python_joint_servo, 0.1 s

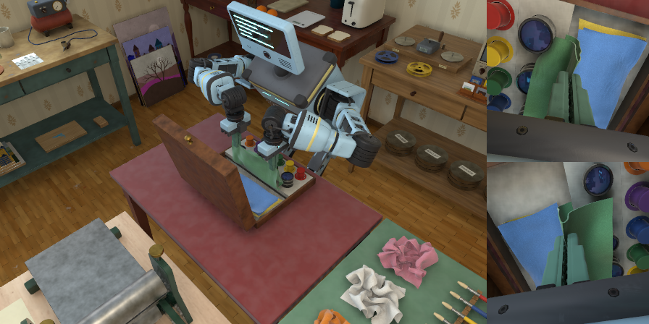R joints 145 2 -87 81 108 -96 -8, 481 66 144, 1 1 -100, -100 2 -1, 2. L joints 141 52 -82 110 106 -106 -30, 478 256 143, 0 0 -100, 100 0 0, 2. Torso joints 261. Base. Camera 1248 978 1126, -49 -56 -67, -73 68 -4
right.servo_j([2.536, 0.031, -1.522, 1.414, 1.893, -1.667, -0.144])
right.gripper.move(0.002)
left.servo_j([2.461, 0.909, -1.426, 1.913, 1.847, -1.845, -0.520])
left.gripper.move(0.002)
torso.move(0.261)
base.move(0.000, 0.000, 0.000)

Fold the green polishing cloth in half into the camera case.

right.servo_j([2.516, 0.021, -1.563, 1.364, 1.873, -1.636, -0.197])
right.gripper.move(0.004)
left.servo_j([2.445, 0.889, -1.472, 1.865, 1.802, -1.799, -0.563])
torso.move(0.260)
